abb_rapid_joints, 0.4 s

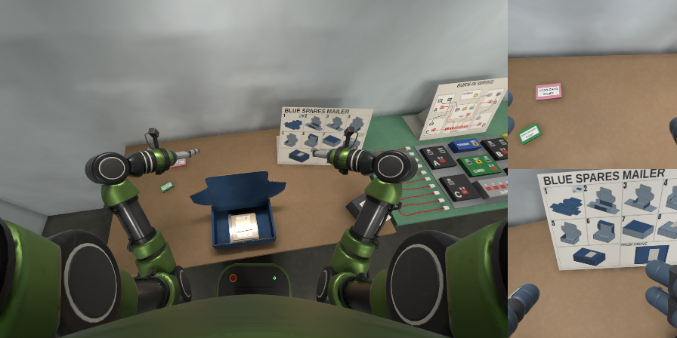R joints 22 -4 139 55 -102 79, 498 -254 1201, 70 0 -71, 1 -100 1, 85, tips 0 -52 146, 12 50 147, -12 50 146. L joints 24 -5 139 56 -102 78, 495 267 1200, 71 0 -71, 0 -100 0, 126, tips 0 72 145, 12 -71 147, -12 -71 147. Torso joints 781. Base. Head 0 60. Camera 101 2 1770, 50 0 -87, 0 -100 0
T_ROB_R: MoveAbsJ [22.2,-4.5,139.2,54.5,-101.7,78.7], vmax, fine, tool0;
T_ROB_R: g_MoveTo 85.3;
T_ROB_R: Set_thumb [0.0,-52.0,145.7];
T_ROB_R: Set_index [11.5,50.4,147.0];
T_ROB_R: Set_middle [-11.5,50.5,146.5];
T_ROB_L: MoveAbsJ [24.3,-4.6,139.0,55.8,-102.4,77.8], vmax, fine, tool0;
T_ROB_L: g_MoveTo 126.1;
T_ROB_L: Set_thumb [0.0,72.3,145.5];
T_ROB_L: Set_index [11.5,-71.0,146.7];
T_ROB_L: Set_middle [-11.5,-71.0,146.6];
Set_torso [781.4];
Set_base [0.0,0.0,0.0];
Set_head [-0.1,60.1];

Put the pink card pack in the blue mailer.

T_ROB_R: MoveAbsJ [22.6,-4.9,139.8,54.9,-101.9,78.6], vmax, fine, tool0;
T_ROB_R: g_MoveTo 85.9;
T_ROB_R: Set_thumb [0.0,-52.3,145.7];
T_ROB_R: Set_index [11.5,50.7,147.0];
T_ROB_R: Set_middle [-11.5,50.8,146.4];
T_ROB_L: MoveAbsJ [24.6,-5.0,139.7,56.0,-102.6,77.8], vmax, fine, tool0;
T_ROB_L: Set_index [11.5,-71.0,146.8];
T_ROB_L: Set_middle [-11.5,-70.9,146.7];
Set_base [78.7,4.6,-5.4];
